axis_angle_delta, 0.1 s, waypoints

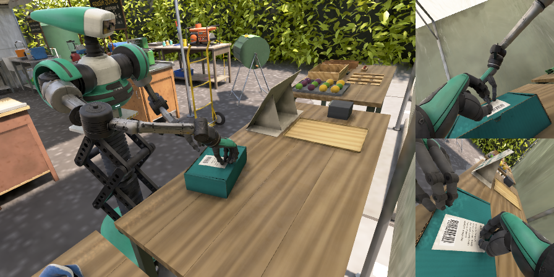R 619 -46 95, 2 4 -100, 34 94 5, 8, tips 15 38 124, 21 60 126, 4 60 125, -13 60 122, -28 62 109. L 495 -8 123, 68 -52 -52, -55 10 -83, 21, tips 15 -29 124, 24 -64 125, 7 -65 125, -10 -40 66, -22 -39 59. Base. Camera 933 -785 618, -40 79 -46, 91 41 -9

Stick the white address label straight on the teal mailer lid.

right position: 0.0 -0.1 -0.3; rotation: -0.74 0.64 0.20 0.3; gripper: 1.8; thumb: 0.0 -0.9 0.2; index: 0.0 0.3 0.1; middle: 0.0 0.0 0.0; ring: 0.0 0.0 0.0
left position: -0.5 1.8 0.9; rotation: 0.77 0.24 -0.59 15.1; gripper: 2.2; thumb: 0.0 0.0 0.0; ring: 0.0 0.0 0.0; little: 0.0 0.0 0.0
base: 0.0 0.0 0.0
